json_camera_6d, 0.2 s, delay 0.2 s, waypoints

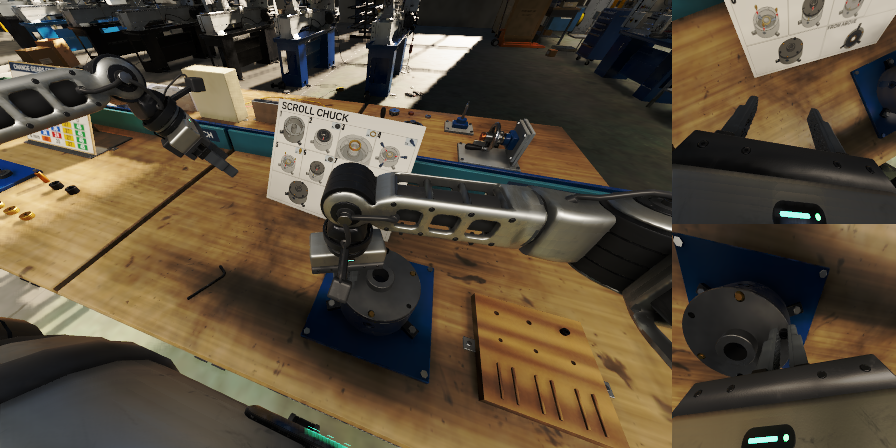R 16 108 420, 0 68 73, -100 6 -6, 12. L -256 -142 520, 42 38 83, 56 61 -56, 70. Base. Head 19 47. Camera 492, 0 -68 -73
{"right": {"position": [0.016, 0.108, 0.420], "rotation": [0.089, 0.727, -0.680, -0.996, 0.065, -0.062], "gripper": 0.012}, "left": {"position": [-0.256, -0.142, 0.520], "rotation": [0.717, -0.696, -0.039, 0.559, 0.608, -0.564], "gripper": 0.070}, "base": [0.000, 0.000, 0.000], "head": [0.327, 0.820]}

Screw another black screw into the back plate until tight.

{"right": {"position": [0.016, 0.108, 0.420], "rotation": [-0.332, 0.689, -0.645, -0.943, -0.243, 0.226], "gripper": 0.000}, "left": {"position": [-0.256, -0.142, 0.520], "rotation": [0.721, -0.692, -0.040, 0.553, 0.609, -0.569], "gripper": 0.070}, "base": [0.000, 0.000, 0.000], "head": [0.326, 0.818]}
